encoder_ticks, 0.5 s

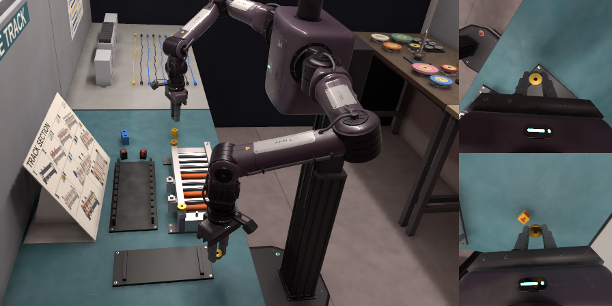R joints 97 62 -123 107 -63 -5 -65, 420 -307 74, 0 0 -100, 33 -94 0, 26. L joints 86 88 -106 104 -70 -5 52, 363 461 85, 0 0 -100, 80 60 0, 26. Torso joints 856. Base. Camera 533 1241 898, -19 -82 -53, -98 17 8
3156,2748,649,3270,1326,1995,1305,26,3024,3050,837,3231,1254,1987,2642,26,856,0,0,2048

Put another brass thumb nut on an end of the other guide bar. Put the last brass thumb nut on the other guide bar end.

3216,2636,631,3426,1312,1987,825,16,3084,2992,833,3486,1168,1942,3374,18,858,0,0,2048
